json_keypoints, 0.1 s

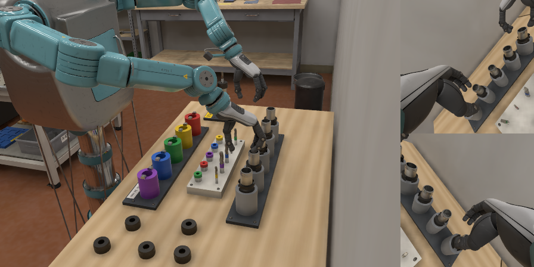R 605 -155 189, 0 0 -100, 97 25 0, 42, tips 15 18 124, 24 75 125, 6 75 125. L 562 116 221, 0 0 -100, -98 21 0, 41, tips 15 -19 124, 24 -75 125, 6 -75 125. Base. Camera 805 -1008 702, -31 83 -47, 95 32 -6
{"right": {"points": [605.6, -155.5, 309.0, 575.5, -162.8, 189.1, 635.2, -147.5, 189.0], "thumb": [15.3, 18.3, 124.0], "index": [23.9, 74.6, 125.1], "middle": [6.0, 75.3, 124.9]}, "left": {"points": [562.3, 116.4, 341.1, 532.0, 123.0, 221.2, 592.0, 109.9, 221.0], "thumb": [15.4, -18.8, 124.0], "index": [23.8, -75.1, 124.9], "middle": [5.9, -75.2, 124.8]}, "base": [0.0, 0.0, 0.000]}

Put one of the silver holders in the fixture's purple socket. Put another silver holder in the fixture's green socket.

{"right": {"points": [615.0, -174.8, 289.0, 583.8, -184.1, 169.1, 645.6, -164.9, 169.0], "thumb": [15.3, 16.5, 124.4], "index": [23.9, 75.8, 125.6], "middle": [6.0, 76.3, 125.4]}, "left": {"points": [584.0, 76.8, 322.1, 552.5, 85.3, 202.2, 614.8, 68.3, 202.0], "thumb": [15.3, -16.4, 124.4], "index": [23.8, -76.3, 125.4], "middle": [5.9, -76.2, 125.3]}, "base": [-0.1, -0.2, 0.000]}
